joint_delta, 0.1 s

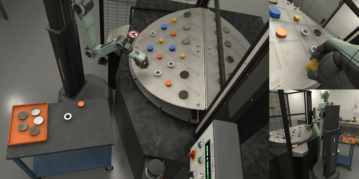R joints 5 1 137 7 -89 -5, 549 11 966, 22 3 -97, 97 7 23, 30, tips 19 31 148, 32 80 150, 8 80 150, -13 52 67. Torso joints 624. Base. Camera 842 -1142 2292, -15 56 -81, 92 39 9

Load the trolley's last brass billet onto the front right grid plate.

R429501486482529513485t505536487i496480494m499482493r500500500 B500500500
